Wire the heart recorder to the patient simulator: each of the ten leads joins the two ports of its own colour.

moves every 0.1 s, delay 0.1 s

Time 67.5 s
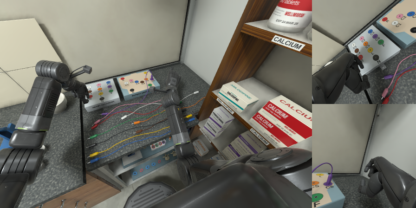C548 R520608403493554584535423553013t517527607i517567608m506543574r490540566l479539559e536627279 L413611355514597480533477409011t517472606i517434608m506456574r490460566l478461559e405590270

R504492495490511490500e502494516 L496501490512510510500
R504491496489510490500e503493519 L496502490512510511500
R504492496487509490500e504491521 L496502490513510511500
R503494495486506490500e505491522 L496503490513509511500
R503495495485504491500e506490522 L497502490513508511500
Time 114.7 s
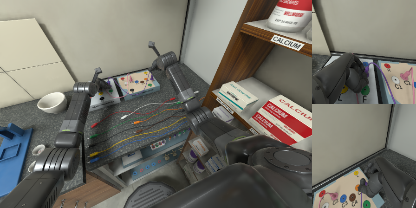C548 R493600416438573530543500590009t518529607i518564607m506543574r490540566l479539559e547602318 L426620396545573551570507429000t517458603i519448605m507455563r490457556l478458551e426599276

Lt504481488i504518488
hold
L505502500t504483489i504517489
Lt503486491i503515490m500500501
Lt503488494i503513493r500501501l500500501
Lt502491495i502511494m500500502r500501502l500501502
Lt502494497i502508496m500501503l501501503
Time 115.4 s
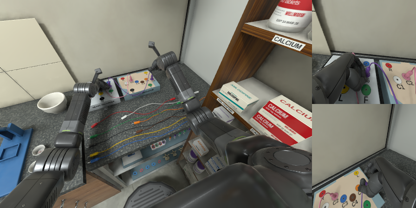C548 R493600416438573530543500590009t518529607i518564607m506543574r490540566l479539559e548602318 L426620396544573551570507429000t517457604i519447606m507455563r490457557l478458551e426599276

L503500499500500500500t502497499i501505498m500501503r500501502
L501498498t501499500i499504499m500501503
Lt500502500i496500500m500500503r500501502l500501502
Lt501508501i498494500m500500506r500502503
L501499499t500512502i498489501m500500503r500503504l500501505
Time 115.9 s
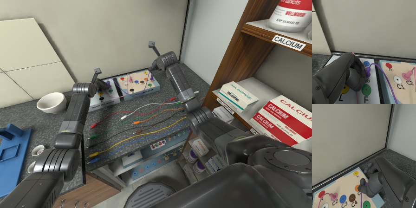C549 R493600416438573530543500590009t518529607i518564607m506543574r490540566l479539559e548602317 L426620395544574551570507429000t517458604i519447607m507456568r490459560l479460554e426599275

Lt501512503m500500502l500501505
Lt501511503i499493501m499500502r500500502l500500505
Lt501504501i500496500r500499501
Li500497500m500500502r500499501l500500503
L500498499t500499500m500500502r500499501
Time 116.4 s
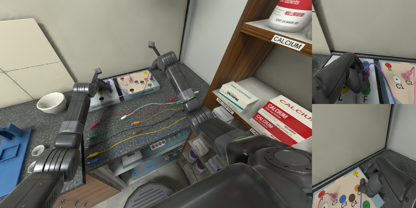C549 R493600416438573530543500590009t518529607i518564607m506543574r490540566l479539559e547602317 L426620395544574551570507429011t518472607i518435608m506457573r490461564l479461560e426599275

L504489501498500497500r500499501
L509480503496500494500i499500500r500499501e497484510
L508481502497500495500l501500499
Li500502500
Ll500500498
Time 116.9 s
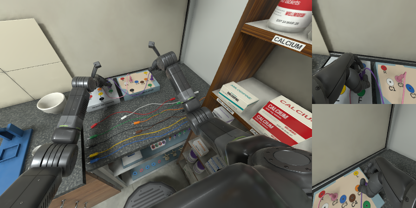C549 R493601416438573530543500590009t518529607i518564607m506543574r490540566l479539559e548602317 L429615396548573548571500429011t518471607i517434608m506457574r490460566l479461561e425595277

hold
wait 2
L500499499t500495500i501505500
hold
Li501505500
Li500505500
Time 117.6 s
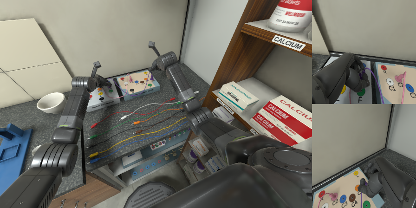C549 R493601416438573530543500590009t518529607i518564607m506543574r490540566l479539559e548602317 L429615396548573548571500429004t518467607i518439608m506457574r490460566l478461560e425595277

Li500505500
Lt499498500i500505500
Lt500497499i500500499
Lt500497497i501506496m500500499
Lt502487491i503514490m500500497r500500498l501499498
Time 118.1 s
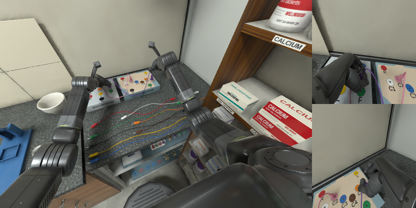C549 R493600416438573530543500590009t518529607i518564607m506543574r490540566l479539559e548602317 L429615396548573548571500429001t518465607i518442609m506457574r490460566l478461560e425595277

Lt503480486i505522484r500500497
Lt503477484i505523483m500500497l501499497
Lt503476484i505524483m500500497r500500497
Lm500500497r500500497l500500498
L500500498i505524482m500500497l500500498
L499502498t503476482m500500497r500500497l500500498
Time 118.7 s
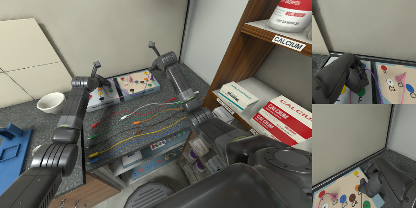C549 R493600416438573530543500590009t518529607i518564607m506543574r490540566l479539559e548602317 L429615396548573548571500429001t518466607i519443609m506457569r490459562l479460556e425595277

L498503498
L498506499m500500497r500499497l500499498
L498509499
L499511498
L499513498m500499498r499499498l500499498
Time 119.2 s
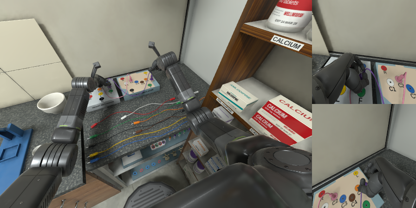C548 R493600416438573530543500590009t518529607i518564607m506543574r490540566l479539559e547602318 L428615397548573549571501429001t519466607i519443609m506456565r490459558l478459553e425595278

L499514498
L500515498
hold
L496512495t501482490i504519486r500499500
hold
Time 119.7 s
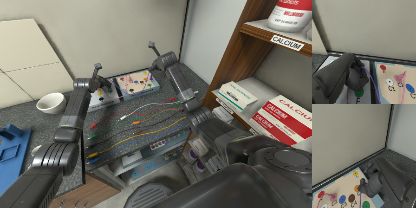C549 R493601416438573529543500590009t518529607i518564607m506543574r490540566l479539559e547602317 L429617398548573549570501429000t520459602i520449605m506456563r490458556l478458551e425595278

hold
L498505496499500500500t501481488i504520486m500499500
L500500498500500500500i504519486
L500499498t500488493i503513491m500500502r500500502l500501501
Lt499500500i500498498m500502506r500501504l501502505
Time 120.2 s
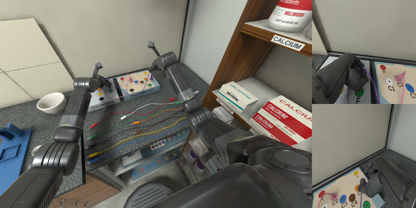C549 R493601416438573529543500590009t518529607i518564607m506543574r490540566l479539559e547602317 L430616398548573549570502429000t520459604i520449607m506455563r490457556l478458551e426595278

L499500498t498510502i498488501m500501507r500501506
Lt498512504i498487502r500501504l501501506
Lt498511504i498489502m500500502l500501504
Lt499505501m500500502r500500502l500500503
Lt500501499i500499500m500500502r500500502
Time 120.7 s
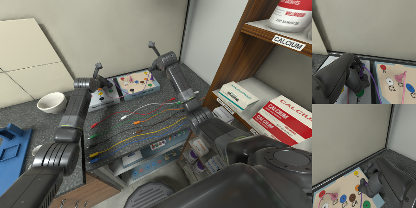C549 R493600416438573530543500590009t518529607i518564607m506543574r490540566l479539559e548602317 L430617397548573549570501429009t518470608i518436608m506456570r490459562l478461558e426595278

L500498498m500500504r500500502
L498495497499500500500m500500502r500500502
L496492495m500500502
L495490494499500499500r500501501
L496491494r500501501
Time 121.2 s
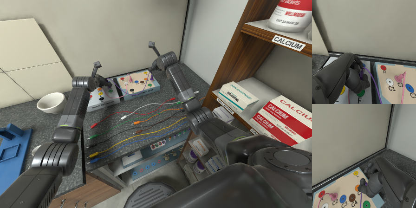C549 R493601416438573530543500590009t518529607i518564607m506543574r490540566l479539559e548602317 L429615396548573548570501429009t518470606i518435608m506456573r490459565l478461559e425595277

L497494496
hold
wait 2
L500498500
Lt500497500i500503500
L501498500t500495500i501505500
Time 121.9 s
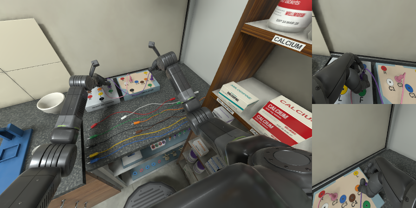C549 R493601416438573530543500590009t518529607i518564607m506543574r490540566l479539559e548602317 L428613396549573548570500429009t518470606i518435608m506456574r490460566l478460559e424595277

Li501505500
L500498499i501505500
Li500505500
Lt500499500i500505500
Lt500498500i501505500
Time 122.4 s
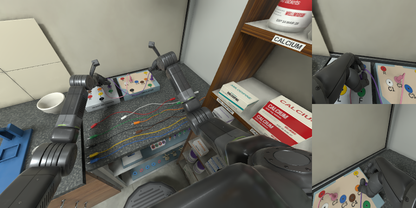C549 R493601416438573530543500590009t518529607i518564607m506543574r490540566l479539559e548602317 L428613396549573548570500429001t518465606i519442608m506456574r490460566l478460559e425595277

Lt500497500i501505499
Lt500497500i501505499
Lt500497500i501505499
Lt500496500
Lt500500499i500502499
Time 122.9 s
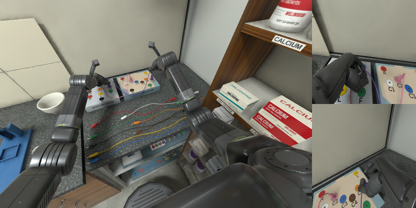C549 R493601416438573530543500590009t518529607i518564607m506543574r490540566l479539559e548602317 L428613396549573548570500429000t518463607i520447609m506456574r490460566l478460559e425595277

Lt501492495i501509494m500500499r500500499l501500499
Lt501487492i502513491m500500497r500500497l501500497
hold
Lm500500497r500500497
L500499499m500500497r500500497l500500498
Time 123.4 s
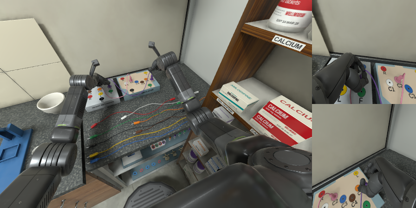C549 R493601416438573530543500590009t518529607i518564607m506543574r490540566l479539559e548602317 L428613396549573548570500429000t518462606i519449608m506456572r490460563l479460557e425595277

L500500500m500500497l500500498
Lm500500497r500500497l500499498
L500502500t501488494m500500497r500499497l501499498
L500503500t501486492i503514491m500500497l500499498
L500505500t502483491i504516489m500500497r500499498l500499498
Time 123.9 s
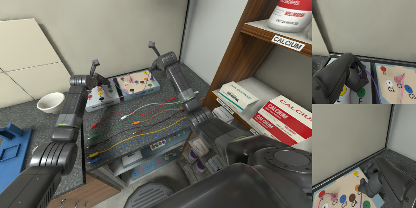C549 R493600416438573530543500590009t518529607i518564607m506543574r490540566l479539559e548602317 L428613397549573548570500429000t518462606i519449608m507456567r490460559l479460554e425594278

L500507500t502481489i504517487m500500497r500499498l500499498
L499509499t503479487i505519485m500499498
L499512498t503477485i505521483m500499498
L499513498t503477485i505521483r499499499l500500499
L499514498
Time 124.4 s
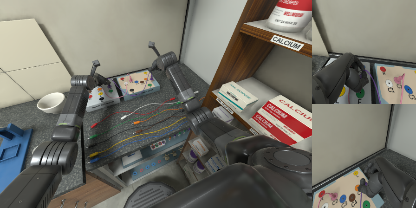C548 R493600416438573530543500590009t518529607i518564607m506543574r490540566l479539559e547602318 L428614398549572549570501429000t519461604i519449606m507455563r490458557l479458551e425594279

Lr499499499
Li505521485
hold
Lr500499500
hold
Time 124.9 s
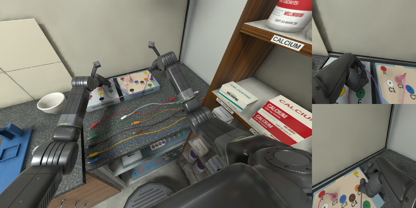C548 R493600416438573530543500590009t518529607i518564607m506543574r490540566l479539559e547602318 L428615398549573549570501429000t519461604i520449606m507455562r489458556l478458551e425594279

L499505498
L499503498
L499504499
L499507499
L499509499
L498511499
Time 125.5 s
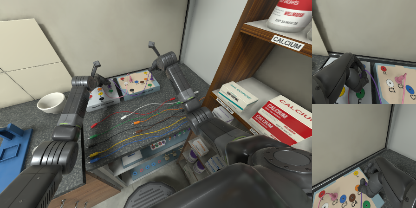C548 R493600416438573530543500590009t518529607i518564607m506543574r490540566l479539559e547602318 L428615398549573548570500429000t519461604i519449606m507455562r490457556l478458551e425594279

L498512498
L498513497
L499513497
L500513497
hold
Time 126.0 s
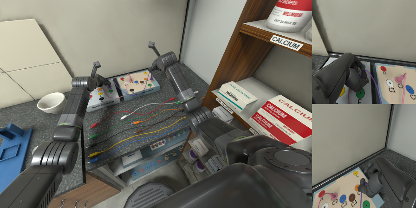C548 R493600416438573530543500590009t518529607i518564607m506543574r490540566l479539559e547602318 L428615398549572549570501429000t519461604i520449606m507455562r490457556l478458551e425594279

L499513498
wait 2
R499499500
hold
L499511498
L499506498499500500500
L500500498500500500500t503478487
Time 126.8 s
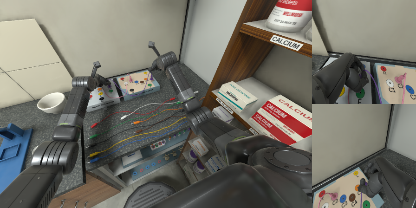C548 R493600416438573530543500590009t518529607i518564607m506543574r490540566l479539559e547602318 L428615398549573549570501429000t519461604i520449606m507455562r490457556l478458551e425594279

L500499498t501484492i503513491m500500502r500501502l500501501
Lt500498500i500499498m500501507r500501503l501502505
Lt499508502i498488501m500500507r500502508l501502508
Lt499511503i498486501m500501509r500502507
Lt499512503i498486502
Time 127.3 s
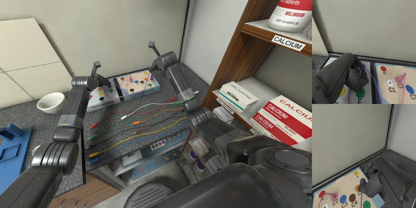C549 R493600416438573530543500590009t518529607i518564607m506543574r490540566l479539559e548602317 L429615398548573549570501429000t518464605i519443606m507456569r490459562l479461557e425594278

Lt499505501i499495501r500501503l500500502
Lt500501499
L500497498t500499499i500502500
R500499498502499499500 L499495497
R500499497503498499500t499497500i499503500 L498492496500500501500t500503500i500497500
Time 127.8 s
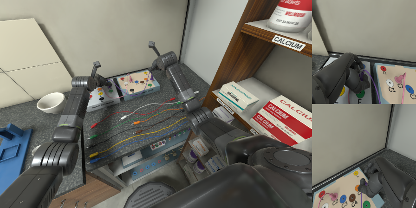C549 R493600416438573530543500590009t518529607i518564607m506543574r490540566l479539559e548602317 L429615397549573549570501429010t518471606i517435608m507457574r490460566l478461560e426595278

R501499496504498499500t499495500i499505500 L498491496500501501500t499504500i499495500
R501498497504498499500 L498491496500501501500
Li500498500
R499499498 Lt500501500
L500498499
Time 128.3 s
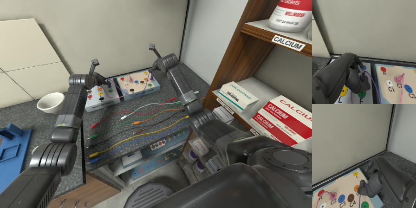C549 R494600415439572532540494591017t517525607i517569608m506543574r490540566l479539559e550604316 L428612396548573548570502428016t517475606i517430608m507457574r490460566l478461560e424595278

L500498499
hold
Re493502499
R500498499e486504496
Re483505495
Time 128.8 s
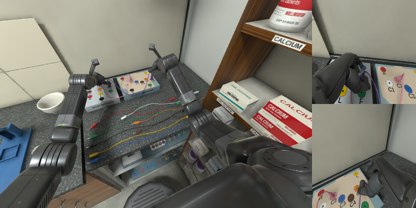C549 R493600415439572532540494591017t517524607i517569608m506543574r490540566l479539559e549604316 L428612396548573548570502428017t517475606i517430608m507457574r490460566l478461560e424594278

hold
hold
hold
R503499493504499499500 L499498493500501501500
R506500487508498498500 L499498486500502502500
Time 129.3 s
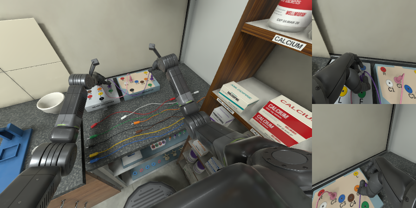C549 R494600415439572532540494591017t517524607i517569608m506543574r490540566l479539559e545605314 L428611396548573548570502428017t517475606i517430608m507457574r490460566l478461560e424595277

R507502482512497498500 L497498478499505504500e486510487
R506502481516496498500 L497497474499508506500e478508484
R505503481518496498500 L495498473498510508500e471504483
R503503482518497498500 L496499474498511508500e470501483
R502503484518498498500 L496499475499511508500e474501483
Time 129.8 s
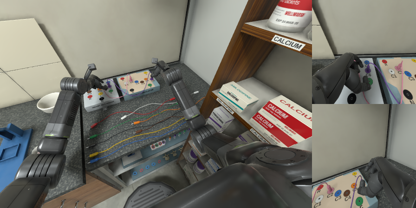C549 R497601407439565546534469589017t517524607i517569608m506543574r490540566l479539559e553615305 L426611385545579541560507421017t517475606i517430608m507457574r490460566l478461560e416599271

R502504484519499497500 L496499475500511508500
R503504483518500496500 L498500476500510507500
R503504483517501496500 L498499478500509507500
R503503486514501496500 L498500483500507506500
R502503490510501497500e499507484 L498499489501505504500
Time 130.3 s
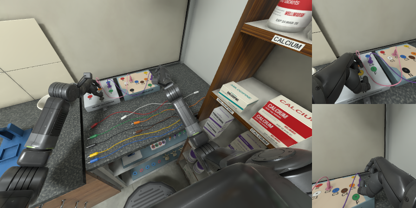C548 R498603400443552564531441575017t517524607i517569608m506543574r490540566l479539559e556624290 L425612373541585533544514411017t517475606i517430608m507457574r490460566l478461560e405601262

L499499494
R500500498 L500499498500501500500
hold
hold
hold
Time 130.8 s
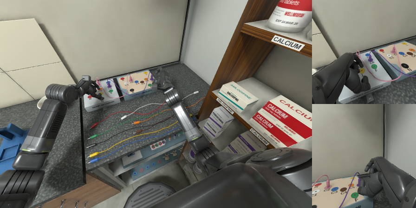C548 R499604398444549567530436571017t517524607i517569608m506543574r490540566l479539559e556626286 L424612371540586532541515410017t517475606i517430608m507457574r490460566l478461560e403601260

hold
R508499493502501498500 L501499494
R515499488504503496500 L502499489500501502500
R522499485507507495500e503508478 L503499483500503504500
R525497486510511495500e494509475 L504498480500504507500
R526496487511514495500e483510472 L505500478500506508500
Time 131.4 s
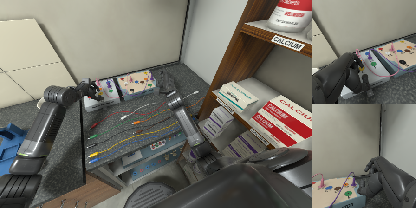C548 R506604394452547574531430564017t517524607i517569608m506543574r490540566l479539559e557628281 L425612367537587532538517409017t517475606i517430608m507457574r490460566l478461560e402602257

R524494488510516495500e475508473 L506501479500507509500
R524493488508517494500e479505477 L506501479501508509500
R524492487505517493500e490503484 L507501478502508509500
R524490486501517492500e503502492 L508503477503507509500
R522490485497516491500e510501499 L507502477504506510500
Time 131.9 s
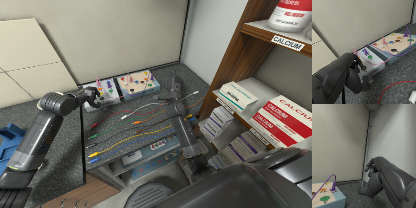C548 R520601389480539590538419544017t517524607i517569608m506543574r490540566l479539559e550631269 L428613356526592529523524406017t517475606i517430608m507457574r490460566l478461560e398604250

R519490485493514490500e514499505 L507502476504506510500
R516492486490512490500e514497510 L507502477504506510500
R513493486487511491500e513496515 L506503477505505509500
R510495487485509491500e511495518 L505503478506504509500
R508496488484507491500e510494521 L505503478506503510500
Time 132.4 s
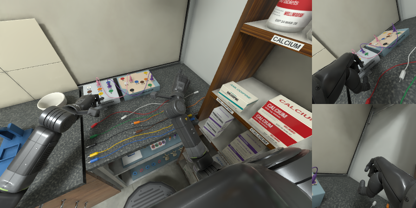C548 R529597381508554584535420549017t517524607i517569608m506543574r490540566l479539559e556631272 L430615344513593535509534407017t517475606i517430608m507457574r490460566l478461560e393606240

R508496488484506491500e507493523 L505503478506503510500
R508498488483506492500e500494520 L505503479506503510500
R507499489483505492500 L504502481506502510500
R505500490483504493500 L504502481506501510500
R505501490482503493500e494493519 L504503481506501510500
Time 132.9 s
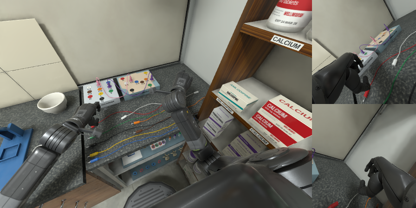C548 R534597375525573563529432567017t517524607i517569608m506543574r490540566l479539559e558628281 L432616334498589545498545411017t517475606i517430608m507457574r490460566l478461560e392609228

R505501490482502492500e497492520 L504503481506501510500
R506502490482501492500e496493518 L504503482505501511500
R505504489483500493500 L504503483505500511500
R505504489483499493500 L504502483505499511500
R505505489483498492500 L504503482505499511500
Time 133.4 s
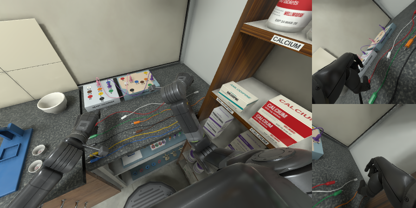C548 R537599368537585538523452585017t517524607i517569608m506543574r490540566l479539559e555624290 L433617325483582554488553416017t517475606i517430608m507457574r490460566l478461560e393612218

R505507490483497492500 L504503482504499511500
R506509489483496493500 L503503483503499511500
R506509489484494493500 L503502483503498511500e504503487
R506510488485492493500e501501499 L503503483502497512500
R505511488487490493500e498504493 L503502482502497512500
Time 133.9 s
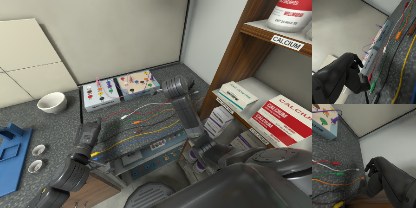C548 R540604362547587516510477597017t517524607i517569608m506543574r490540566l479539559e554622294 L434619316466573559479555419017t517475606i517430608m507457574r490460566l478461560e396615210

R505512487488488493500e502506489 L503503482500496511500
R505512487490487493500e510505488 L503503482499496511500
R505513487492485494500e511507482 L503503483497495510500
R505512488495484495500e508510477 L503503484496495509500
R505512488497483495500e512510474 L502502485494494508500
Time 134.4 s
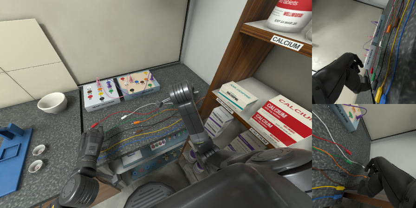C548 R542610355554583512486495599017t517524607i517569608m506543574r490540566l479539559e556625288 L435620307448566555475549417017t517475606i517430608m507457574r490460566l478461560e400617205

R505512488499483496500e521507475 L501503485493494508500
R505511489500483496500e527504474 L500502486492495507500
R505511490501483496500e530503473 L501503487491495506500
R504510490503483497500 L500502489491495504500
R504510490503483497500 L500503489490495503500
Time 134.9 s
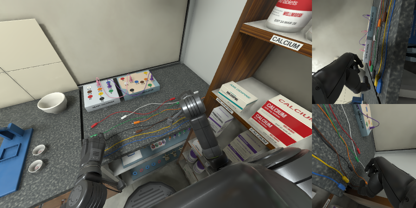C548 R545616350554579528456498590017t517524607i517569608m506543574r490540566l479539559e567628275 L435622299436565541478535409017t517475606i517430608m507457574r490460566l478461560e405621205

R504509490504484497500 L500502490490495503500
R504509490505484497500 L500503490490495503500
R504510491505483498500 L499503491490495502500
R504510491506483498500 L499504491490496502500
R504510490506484497500 L500505491490497502500
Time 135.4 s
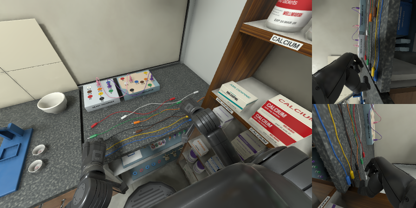C548 R547621346546573550432494573017t517524607i517569608m506543574r490540566l479539559e585625259 L434623293430567523485517403017t517475606i517430608m507457574r490460566l478461560e412625209

R505510489506485497500 L501506491491497502500
R505511489504489497500 L501506491495498502500
R504511489503494497500 L502506493498499502500
R499498500501500500500 L499498501501500499500
L498495505
